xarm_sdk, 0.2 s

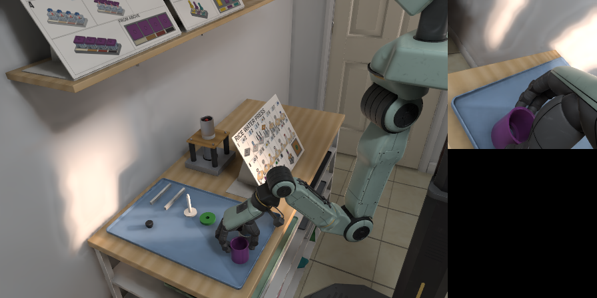R 364 316 64, 0 0 -100, 84 55 0, 53, tips 19 18 149, 31 90 150, 8 91 150, -13 48 79. Base. Camera -70 902 877, 53 -66 -53, -80 -59 -6
arm.set_servo_cartesian([364.0, 315.7, 63.7, -179.9, -0.2, 123.1])
arm.set_gripper_position(394)
arm.move_thumb(19.4, 18.0, 148.6)
arm.move_index(31.2, 90.3, 150.0)
arm.move_middle(8.2, 90.7, 150.2)
arm.move_ring(-13.4, 48.4, 79.4)
base.move(0.0, 0.0, 0.0)

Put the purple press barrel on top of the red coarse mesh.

arm.set_servo_cartesian([364.0, 315.7, 64.6, -179.9, -0.2, 123.1])
arm.set_gripper_position(280)
arm.move_thumb(20.4, 26.0, 147.6)
arm.move_index(30.2, 87.3, 149.0)
arm.move_middle(8.2, 88.7, 149.2)
arm.move_ring(-13.4, 48.4, 77.4)
base.move(-0.1, 0.0, 0.0)
